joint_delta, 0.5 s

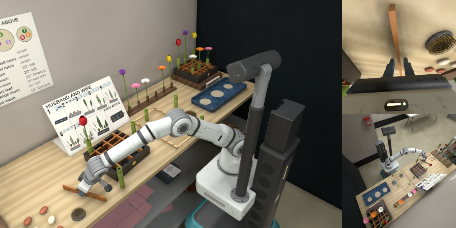R joints -67 48 63 -27 49 -122, 431 672 31, 46 20 -86, -39 92 1, 25. Torso joints 296. Base. Camera -425 988 1034, 56 -59 -58, -74 -67 -2

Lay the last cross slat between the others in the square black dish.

R500504506496492505475 B500500500
